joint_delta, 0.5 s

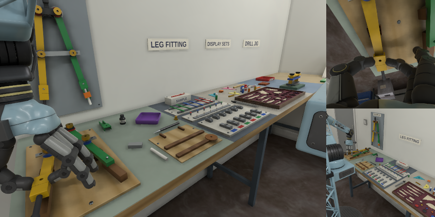R joints -79 61 -52 91 57 65 125, 522 536 44, -15 0 -99, -44 -90 6, 25, tips 0 -26 157, 30 95 176, 0 22 160, -30 94 177. Torso joints 489. Camera 140 532 297, 71 -63 -33, -67 -74 -4

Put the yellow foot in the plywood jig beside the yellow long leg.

R503506506499503495499486t500503499i500500500m500495498r500500500
